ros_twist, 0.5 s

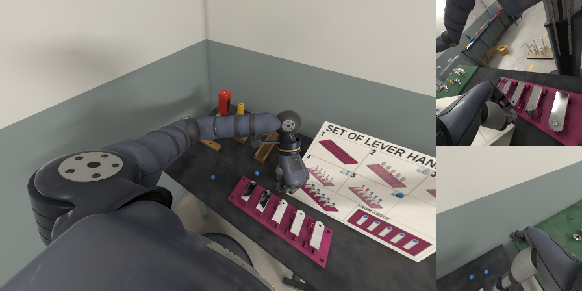R 617 -614 1127, 38 56 -73, 70 -69 -17, 96, tips 15 -12 123, 21 106 124, 4 106 125, -13 107 122, -28 104 102. L 392 -19 980, 0 0 -100, 61 79 -1, 0, tips 15 -36 125, 16 -56 126, 6 -44 72, -9 -40 64, -21 -39 58. Base. Head 35 52. Camera 111 43 1458, 50 35 -79, 57 -82 0

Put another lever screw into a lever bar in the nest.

right_twist: {linear: {x: 0.000, y: 0.000, z: 0.000}, angular: {x: 0.00, y: 0.00, z: 0.00}}
right_gripper: {position: 0.096}
right_thumb: {thumb_x: 0.000, thumb_y: 0.000, thumb_z: 0.000}
right_index: {index_x: 0.000, index_y: 0.000, index_z: 0.000}
right_middle: {middle_x: 0.000, middle_y: 0.000, middle_z: 0.000}
right_ring: {ring_x: 0.000, ring_y: 0.000, ring_z: 0.000}
right_little: {little_x: 0.000, little_y: 0.000, little_z: 0.000}
left_twist: {linear: {x: -0.039, y: -0.073, z: -0.022}, angular: {x: -0.01, y: -0.01, z: -0.04}}
left_gripper: {position: 0.000}
left_thumb: {thumb_x: 0.000, thumb_y: 0.000, thumb_z: 0.000}
left_index: {index_x: 0.000, index_y: 0.000, index_z: 0.000}
left_middle: {middle_x: 0.000, middle_y: 0.000, middle_z: 0.000}
left_ring: {ring_x: 0.000, ring_y: 0.000, ring_z: 0.000}
left_little: {little_x: 0.000, little_y: 0.000, little_z: 0.000}
cmd_vel: {linear: {x: 0.000, y: 0.000}, angular: {z: 0.000}}
head: {pan: 0.00, tilt: 0.00}
